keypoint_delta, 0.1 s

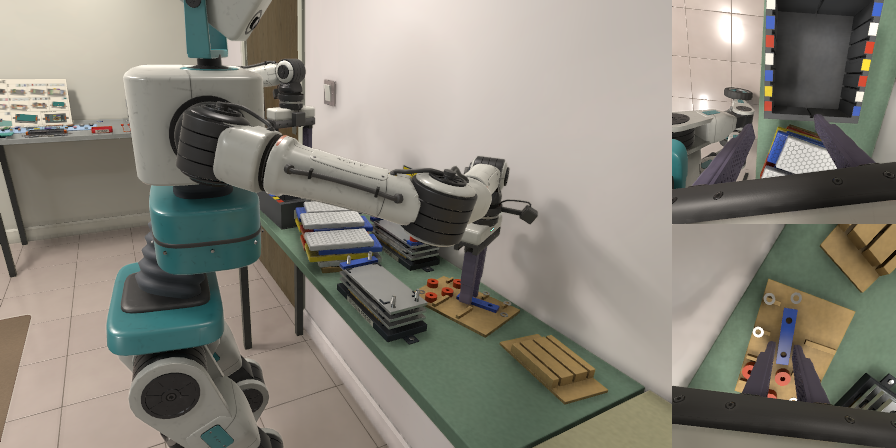R 290 475 811, 0 100 0, -60 0 -80, 26. L -117 323 1230, 0 100 0, 77 0 64, 91. Base. Camera 500, 1 37 93, 100 -2 0

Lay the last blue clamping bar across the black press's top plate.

R500503500500500500500500500 L500500500500500500500500500 B500500500
